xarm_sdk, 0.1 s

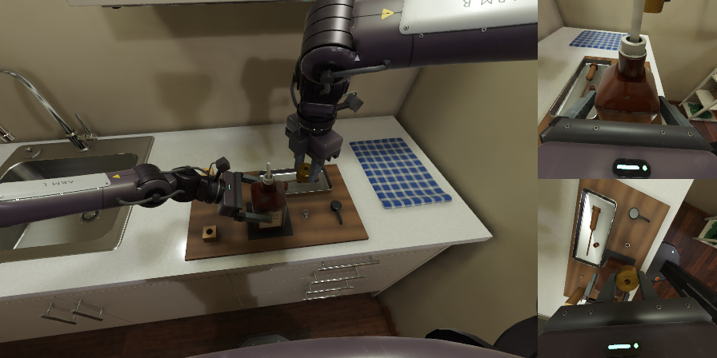R 460 -134 240, 0 0 -100, -90 -44 0, 38. L 479 -39 112, 0 -89 -46, -100 0 0, 109. Base. Camera 133 -9 611, 64 -8 -76, -12 -99 0
right.set_servo_cartesian([459.9, -133.7, 239.8, -180.0, -0.1, -63.9])
right.set_gripper_position(293)
left.set_servo_cartesian([478.6, -38.5, 112.5, -179.7, -62.7, -90.2])
left.set_gripper_position(842)
base.move(0.0, 0.0, 0.0)

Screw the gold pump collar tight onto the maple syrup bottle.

right.set_servo_cartesian([477.7, -98.9, 271.2, -180.0, -0.1, -48.9])
right.set_gripper_position(219)
left.set_servo_cartesian([478.2, -42.0, 102.8, -179.5, -62.9, -90.2])
left.set_gripper_position(585)
base.move(0.0, -0.1, 0.0)
